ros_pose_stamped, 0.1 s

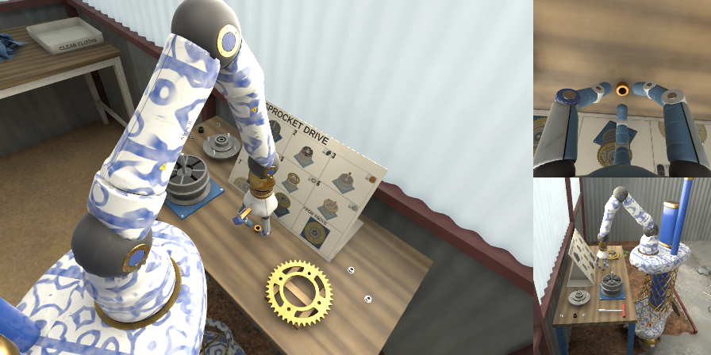R 347 -195 31, 1 0 -100, 86 52 1, 35, tips 0 -26 146, 22 13 146, -22 13 146. Base. Camera -161 -244 756, 69 5 -72, 15 -99 7
pose: {position: {x: 0.3469, y: -0.1948, z: 0.0313}, orientation: {x: 0.492, y: 0.871, z: 0.001, w: 0.004}}
gripper: {position: 0.0355}
thumb: {thumb_x: 0.0000, thumb_y: -0.0262, thumb_z: 0.1464}
index: {index_x: 0.0221, index_y: 0.0131, index_z: 0.1463}
middle: {middle_x: -0.0220, middle_y: 0.0126, middle_z: 0.1465}
base: {forward: 0.0000, left: 0.0000, turn_left: 0.000}

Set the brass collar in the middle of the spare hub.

pose: {position: {x: 0.3475, y: -0.1944, z: 0.0173}, orientation: {x: 0.491, y: 0.871, z: 0.001, w: 0.006}}
gripper: {position: 0.0359}
thumb: {thumb_x: 0.0000, thumb_y: -0.0264, thumb_z: 0.1464}
index: {index_x: 0.0216, index_y: 0.0130, index_z: 0.1460}
middle: {middle_x: -0.0223, middle_y: 0.0127, middle_z: 0.1466}
base: {forward: 0.0000, left: 0.0001, turn_left: 0.000}
